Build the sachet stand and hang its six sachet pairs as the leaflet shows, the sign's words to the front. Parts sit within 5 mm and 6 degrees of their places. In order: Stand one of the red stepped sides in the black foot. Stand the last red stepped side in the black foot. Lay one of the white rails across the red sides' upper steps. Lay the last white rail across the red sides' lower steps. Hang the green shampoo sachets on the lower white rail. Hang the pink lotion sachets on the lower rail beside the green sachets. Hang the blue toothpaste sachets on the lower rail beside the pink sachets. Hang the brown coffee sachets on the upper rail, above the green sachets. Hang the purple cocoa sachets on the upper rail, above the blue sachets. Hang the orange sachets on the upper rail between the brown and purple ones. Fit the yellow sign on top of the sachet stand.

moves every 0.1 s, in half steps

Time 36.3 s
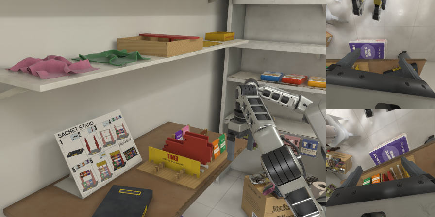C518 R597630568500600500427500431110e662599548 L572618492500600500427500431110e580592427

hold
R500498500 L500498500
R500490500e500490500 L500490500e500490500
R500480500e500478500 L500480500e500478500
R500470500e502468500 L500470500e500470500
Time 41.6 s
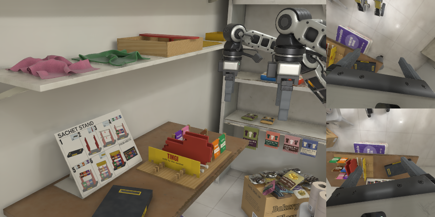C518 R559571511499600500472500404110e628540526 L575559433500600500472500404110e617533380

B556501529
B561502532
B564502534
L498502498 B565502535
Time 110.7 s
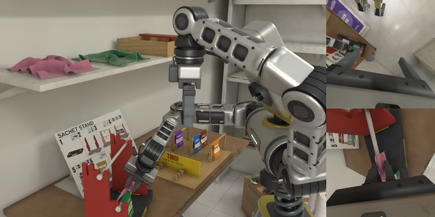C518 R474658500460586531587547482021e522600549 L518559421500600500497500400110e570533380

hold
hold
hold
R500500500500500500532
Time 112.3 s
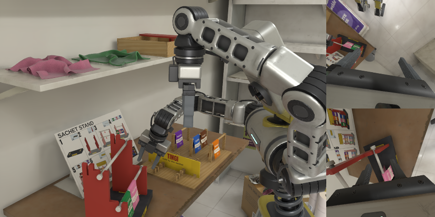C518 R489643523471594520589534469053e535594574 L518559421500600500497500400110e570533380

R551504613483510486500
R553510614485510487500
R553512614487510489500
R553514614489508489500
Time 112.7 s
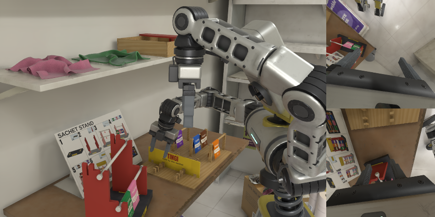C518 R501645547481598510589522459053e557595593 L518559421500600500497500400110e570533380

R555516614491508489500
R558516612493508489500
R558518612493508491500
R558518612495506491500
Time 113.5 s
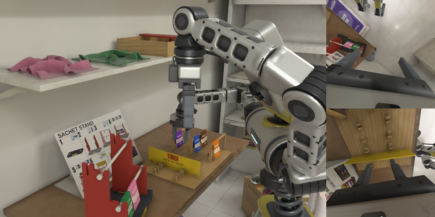C518 R525652594493600501586507449053e600593602 L518559421500600500497500400110e570533380

R560516610499504494500e549498495
R560514612499504494500e539502496
R560516612499504494500e531498493
R558516608
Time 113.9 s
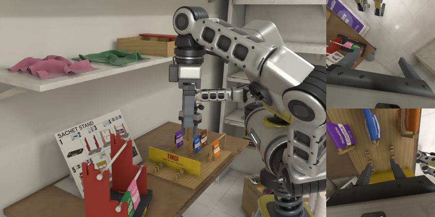C518 R540656621498600499584501446053e609593601 L518559421500600500497500400110e570533380

R556514604500502496500
R550512589500502496500
R538512568
R522508540502500498500
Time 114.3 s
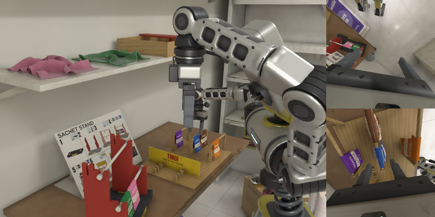C518 R549659639500600499584500445053e610592601 L518559421500600500497500400110e570533380

R508504517
hold
hold
hold
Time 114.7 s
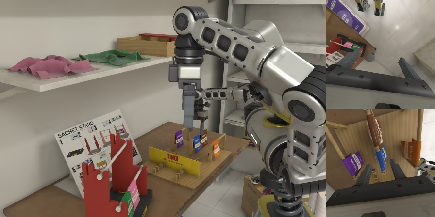C518 R550659640500600500584500445053e610592601 L518559421500600500497500400110e570533380

hold
R498524498500502500492
R496546498
R498552500
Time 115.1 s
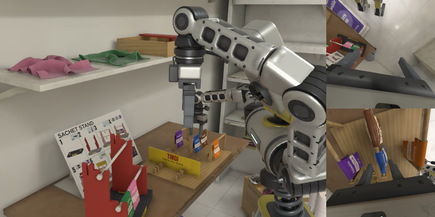C518 R549665640500600500583500445045e608593601 L518559421500600500497500400110e570533380

R500544500
R500526500
hold
hold
R500500500
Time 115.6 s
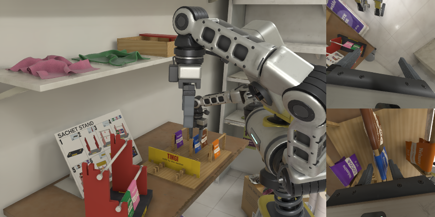C518 R549670640500600500583500445045e607593602 L518559421500600500497500400110e570533380

R500500500500500500473
hold
hold
hold
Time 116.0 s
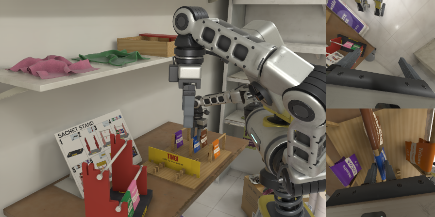C518 R549670640500600500583500445023e607593602 L518559421500600500497500400110e570533380

R500496500
R500472500
R500442500
R500420500500500500495
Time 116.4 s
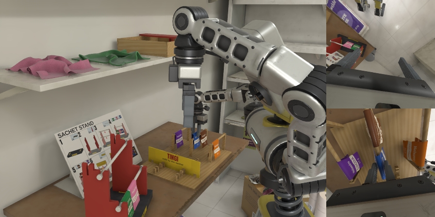C518 R549662640500600500583500445021e608592601 L518559421500600500497500400110e570533380

R500410500e514502497
R497414494500500500500e510504497
R492422479e506502499
R478430452500498502500
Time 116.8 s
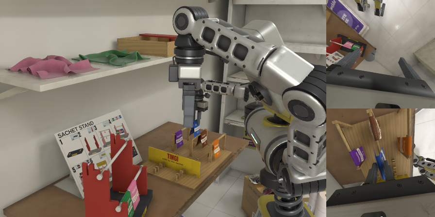C518 R548643636499600500583500445019e611593601 L518559421500600500497500400110e570533380

R465436422501496506500
R455448401501496508500
R450460391501494510500
R447472384501492510500
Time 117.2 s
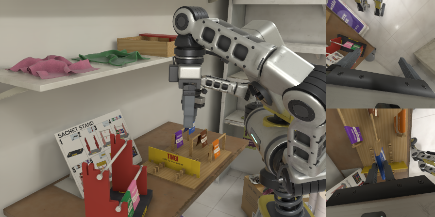C518 R538632614493600502585507449019e612592600 L518559421500600500497500400110e570533380

R445478380501492510500
R445480380501492512500
R445484380501490514500
R445488380501490514500
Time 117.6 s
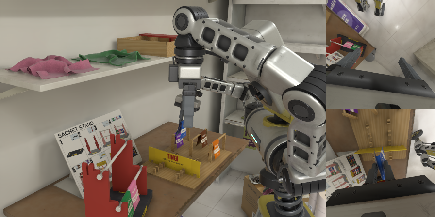C518 R527628588484599503588516455019e605592602 L518559421500600500497500400110e570533380

R445488380503490512500
R445490380505488513500
R445492380505488515500
R445494380505488515500e397500488
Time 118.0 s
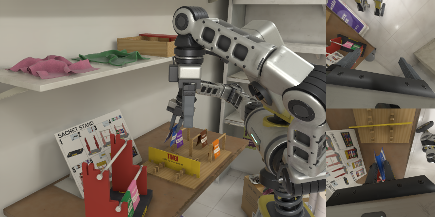C518 R515626562473596505589527463019e587593602 L518559421500600500497500400110e570533380

R447496380505488515500e388496477
R445498380505488515500e381492464
R445502382507488515500
R443508384507488515500
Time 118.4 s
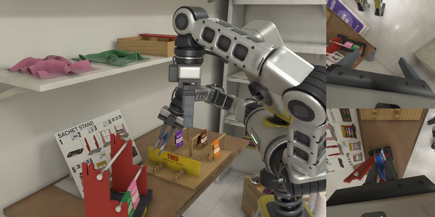C518 R503626536462592508588538473019e561592595 L518559421500600500497500400110e570533380

R443518386507488513500
R443532402507490511500
R445544424505492509500
R456548458503494506500
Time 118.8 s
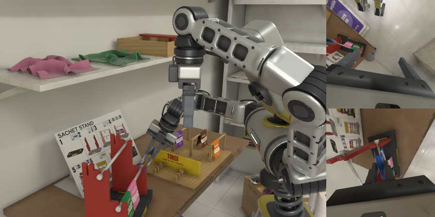C518 R491634516455589509587546481019e540594580 L518559420500600500497500400110e570533380

R467544483502496504500
R482528498
hold
hold
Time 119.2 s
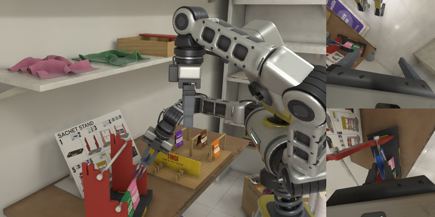C518 R487639515454588509587547482019e538597577 L518559421500600500497500400110e570533380

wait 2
R500500500
R500502500
R498506502
R494514503
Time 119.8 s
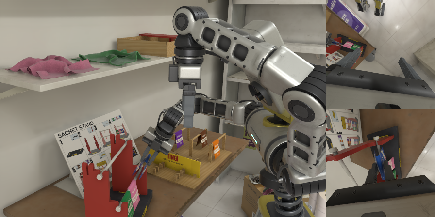C518 R487640515454588509587547482019e538598578 L518559421500600500497500400110e570533380

R485528505
R479540506
R477546506
R476546504e497514494
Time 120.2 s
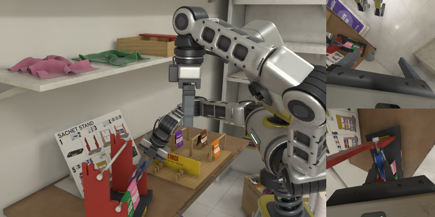C518 R483647517454588509587547482019e538601577 L518559421500600500497500400110e570533380

R476546504e497512494
R477542506
R481540506
R486528503
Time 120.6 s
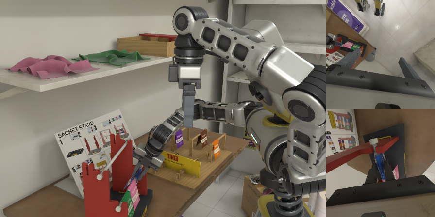C518 R478657518454588509587547482020e538605576 L518559421500600500497500400110e570533380

hold
hold
hold
hold
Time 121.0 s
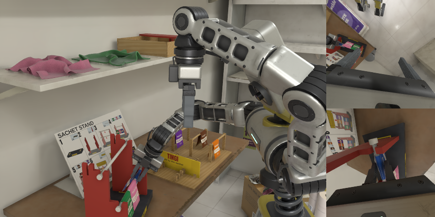C518 R478658518454588509587547482021e538605576 L518559421500600500497500400110e570533380

hold
hold
hold
R500500500500500500532
hold
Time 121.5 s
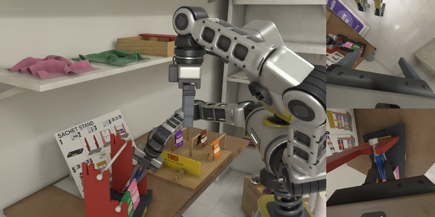C518 R478658518454588509587547482021e538605576 L518559421500600500497500400110e570533380

hold
hold
R506488499
R516464498
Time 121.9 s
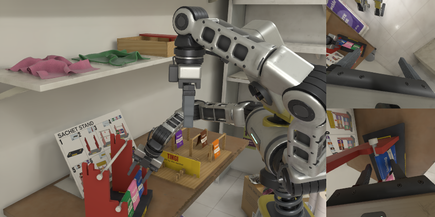C518 R478658517454588509587547482053e538605576 L518559421500600500497500400110e570533380

R526450500
R530454505
R534460527500502500500
R542464560498504500500
